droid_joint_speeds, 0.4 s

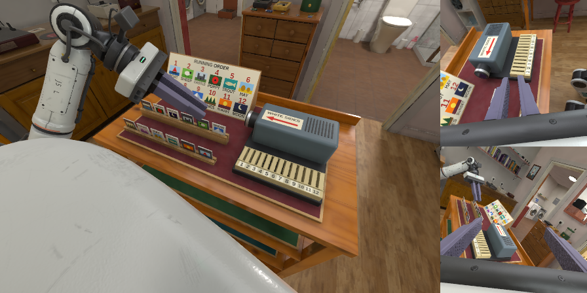R joints 25 33 35 122 -66 93 -45, 379 -229 356, 37 92 -7, 86 -32 41, 128. L joints -1 52 40 126 -77 97 -32, 372 304 201, 44 -63 -64, -85 -51 -8, 18. Torso joints 279. Base. Head 39 49. Camera 131 49 466, 51 41 -75, 63 -78 0

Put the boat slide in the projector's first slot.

[0.00, 0.00, 0.00, 0.00, 0.00, 0.00, 0.00, 0.00, 0.11, 0.31, -0.74, -0.20, -0.17, 0.00, -0.43, 0.86, 0.000, 0.000, 0.000, 0.000, 0.00, 0.00]
